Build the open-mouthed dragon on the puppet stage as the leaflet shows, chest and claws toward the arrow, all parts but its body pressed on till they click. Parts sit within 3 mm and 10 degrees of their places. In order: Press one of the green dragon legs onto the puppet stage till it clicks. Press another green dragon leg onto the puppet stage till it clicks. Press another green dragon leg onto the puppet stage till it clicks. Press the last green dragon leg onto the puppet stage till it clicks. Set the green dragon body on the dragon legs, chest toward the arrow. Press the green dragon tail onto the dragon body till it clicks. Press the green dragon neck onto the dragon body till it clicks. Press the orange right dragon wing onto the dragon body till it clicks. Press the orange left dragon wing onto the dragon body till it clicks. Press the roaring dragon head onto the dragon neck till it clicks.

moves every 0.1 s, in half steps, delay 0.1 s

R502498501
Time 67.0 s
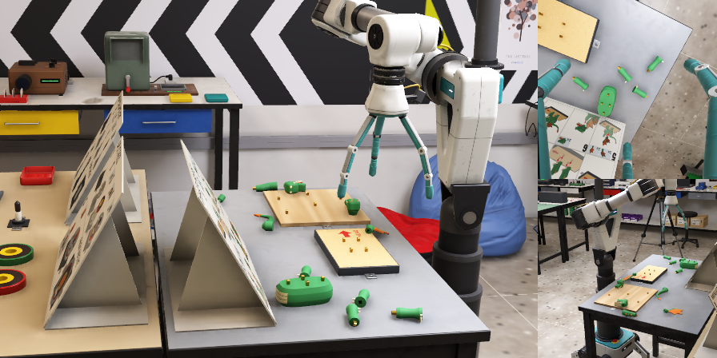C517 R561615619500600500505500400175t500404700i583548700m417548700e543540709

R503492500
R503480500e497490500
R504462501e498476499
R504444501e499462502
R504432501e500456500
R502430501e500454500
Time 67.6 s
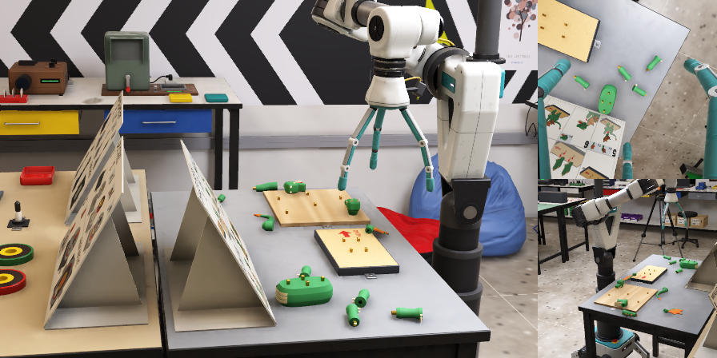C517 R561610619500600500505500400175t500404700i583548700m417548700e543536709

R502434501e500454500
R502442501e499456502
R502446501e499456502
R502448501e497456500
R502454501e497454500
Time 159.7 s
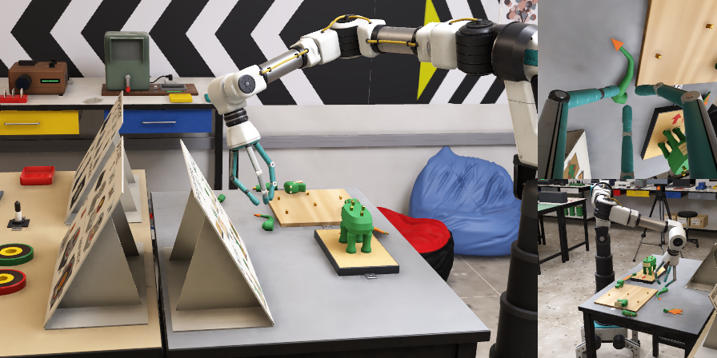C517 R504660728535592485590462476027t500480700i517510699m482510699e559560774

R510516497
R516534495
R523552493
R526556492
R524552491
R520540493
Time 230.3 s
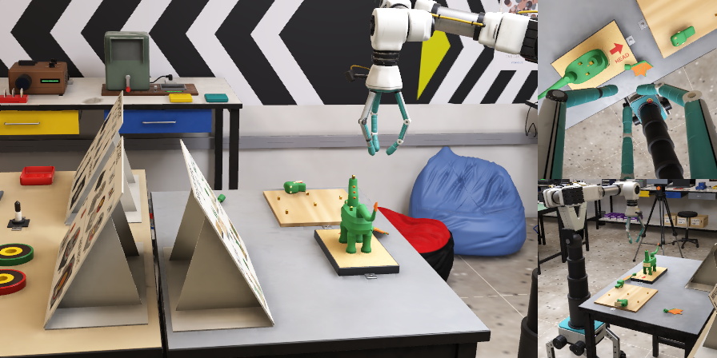C517 R574619707500600500577500564032t500477700i519511699m481511699e591544795

B450473501
B457478500
B467483500
B479489500
hold
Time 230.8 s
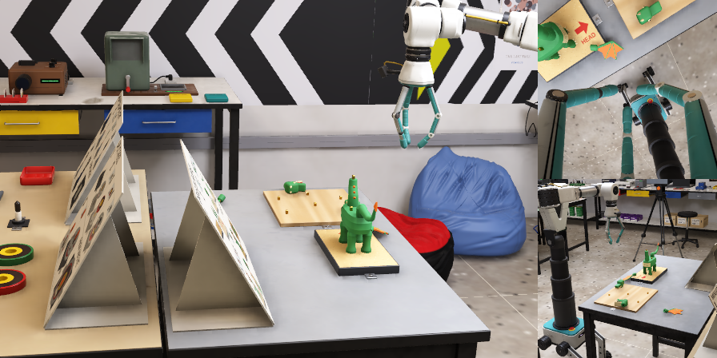C517 R594618724500600500577500564032t500477700i519511699m481511699e612544811

hold
hold
hold
hold
hold
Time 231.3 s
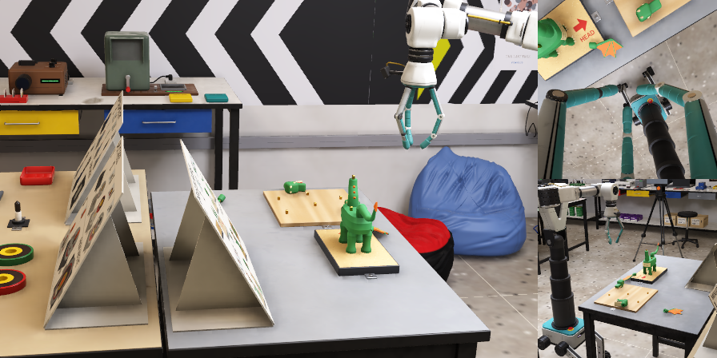C517 R595619723500600500577500564032t500477700i519511699m481511699e614544812

hold
hold
hold
hold
R498508496498512503500
R492518491494526505500
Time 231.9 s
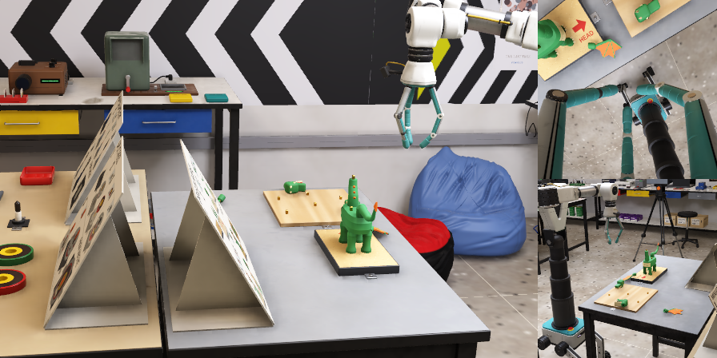C517 R595619724500600500577500564032t500477700i519511699m481511699e614544813

R482536487490546507500
R476550482484562508500
R471560478478574509500
R469564479476580509500
R467566477472582507500
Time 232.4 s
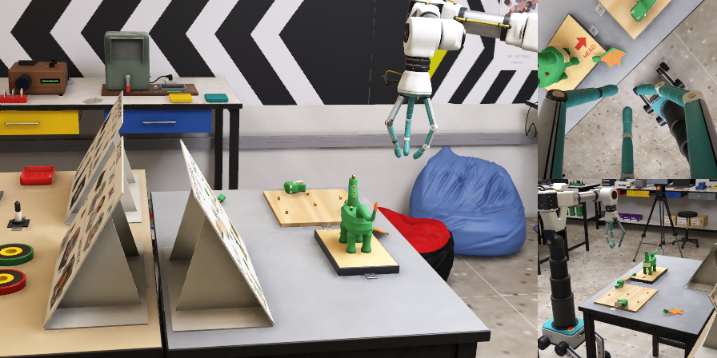C517 R590627720494599492594509532032t500477700i519511699m481511699e614551816

R467568477471582505500e511560526
R468570476469582501500e512562524
R468570476467582500500e513564522
R467570477464582498500
R467570477462582497500
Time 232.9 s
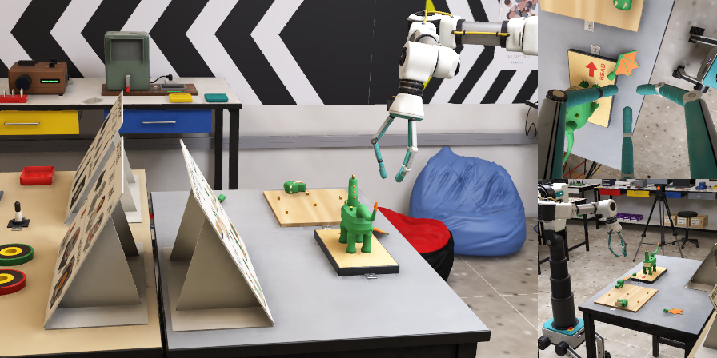C517 R582640716484597480597511479032t500477700i519511699m481511699e616561819

R467566477462578494500
R470562477463574492500
R475552481468560493500
R481540485475546493500
R489524492484528498500
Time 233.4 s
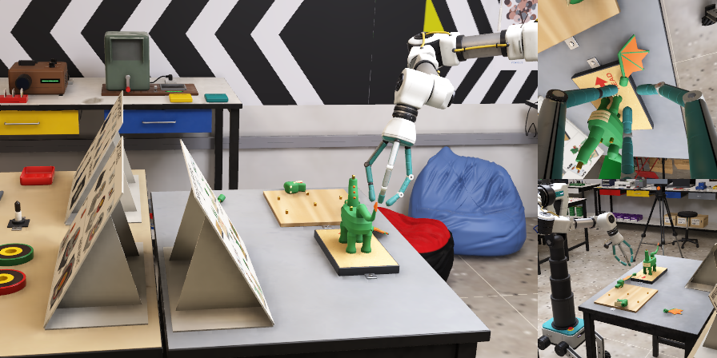C517 R575653711474591467573496432032t500477700i519511699m481511699e619576821

hold
hold
hold
R502498497500500500500
hold
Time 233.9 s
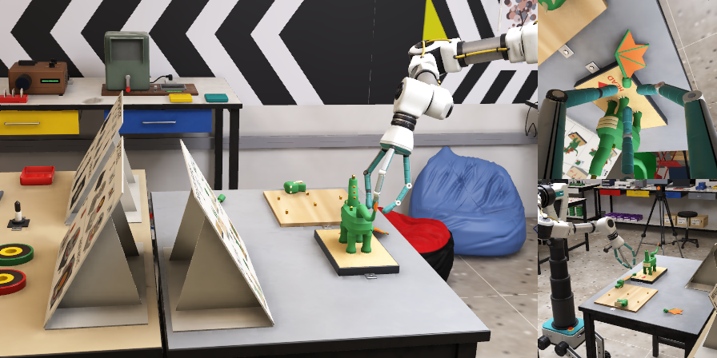C517 R573656709471589464564490424032t500477700i519511699m481511699e620581822

hold
R496514492
R491534486
R486552479
R484556475
R485550476
R489540482
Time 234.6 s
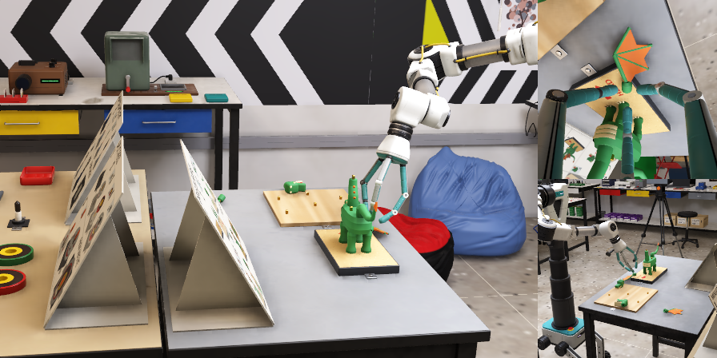C517 R571663707472589464564490424032t500477700i519511699m481511699e620584818

R494526488
hold
hold
Rt500503500i498499500m502499500
Rt500505500i496498500m504498500
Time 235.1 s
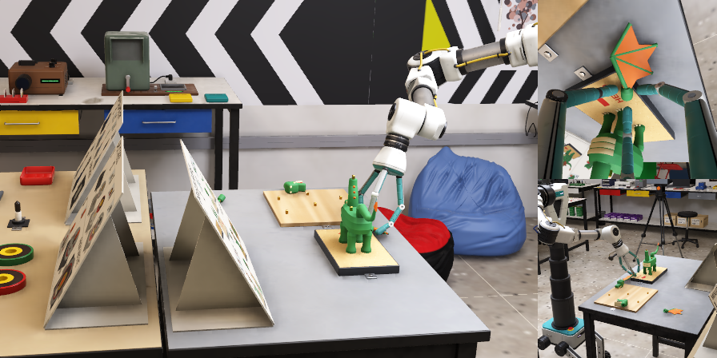C517 R569668705472589464564490424032t500477700i519511699m481511699e619587815

Rt500505500
Rt500505500i496498500m504498500
Rt500504500i496498500m503498500
Rt500501500i499499500m500499500
Rt500504498i494496497m504497498
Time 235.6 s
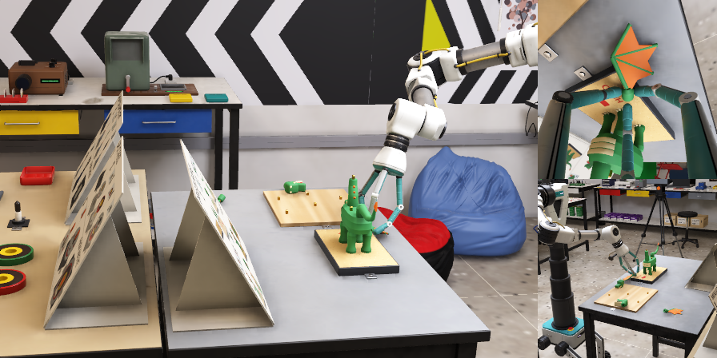C517 R569668705471589464564490424019t500484700i514509700m486508699e619588815

Rt500507497i492494496m507496497
Ri493495497
Ri494493498m504498499
hold
hold
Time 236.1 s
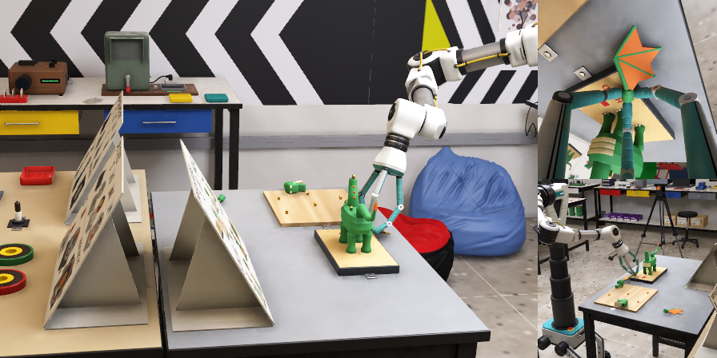C517 R569668705471589464564490424014t500486698i512509699m491505697e619587815

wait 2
R501496498
R502486497i495492498
R502476497e496482505
R504462498
R503452500
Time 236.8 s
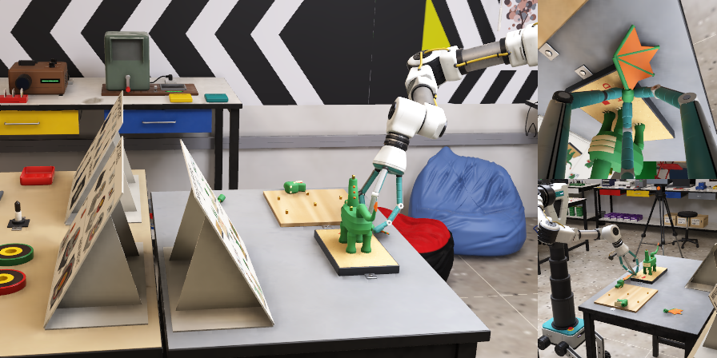C517 R569667705472589464564490424014t500486699i513509699m491505697e619587815

R503446500i493492497
R501448498
R501462498
hold
hold
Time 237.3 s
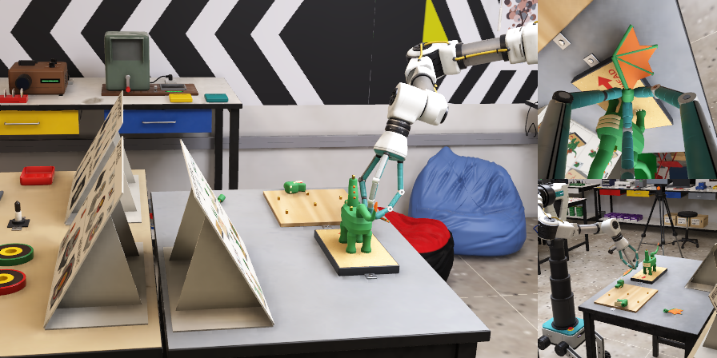C517 R569658705471589464564490424014t500486699i513508699m491505697e618582817

hold
hold
R518490503498510496500t500505499i494491497m501499500
R534482511494522488500
R557472521491540478500
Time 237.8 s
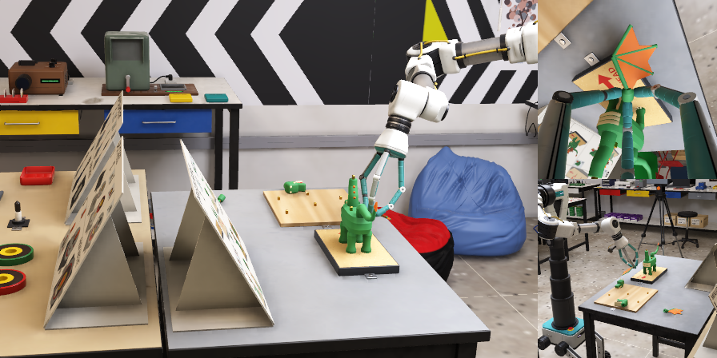C517 R570657705472589465562489423014t500485699i513508699m491505697e618581817

R572464527487556470500
R571464532487568465500
R560468533485574461500
R536478532486576459500e515498527
R514484531487578460500e510496520
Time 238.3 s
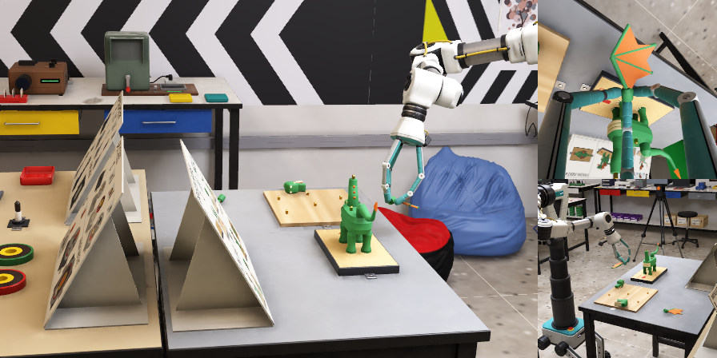C517 R583650712478592467516470406014t500485699i513507699m491505697e622582824

R497490528489578462500
R484496528491580463500
R474504528492580461500
R459514527493580462500
R439532524493580462500
